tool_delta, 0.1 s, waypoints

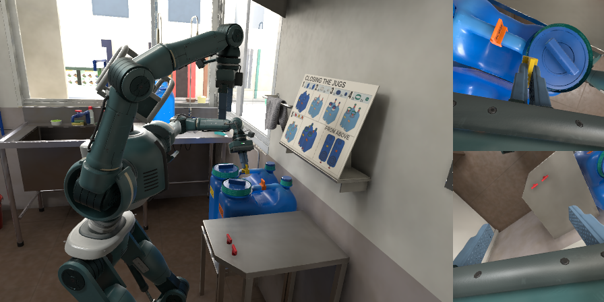R 6 166 864, 0 100 0, 14 0 99, 110. L 118 511 1312, 23 85 -48, -90 0 -43, 5. Base. Camera 1482, 2 32 95, 100 -6 0

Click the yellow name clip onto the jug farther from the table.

R500500500 L432446478494505509495 B500500500
